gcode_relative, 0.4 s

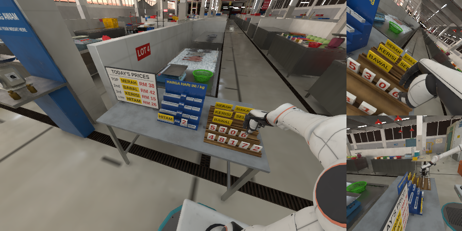R 622 -81 100, 8 0 -100, 100 1 8, 19, tips 21 46 177, 33 87 178, 9 87 178, -14 57 94, -31 56 84. Base. Head 20 42. Camera 20 185 637, 70 26 -67, 34 -94 0

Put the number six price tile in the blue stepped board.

G91 G1 X-0.8 Y0.4 Z-14.3 A0.0 B0.0 C0.2 S19.6
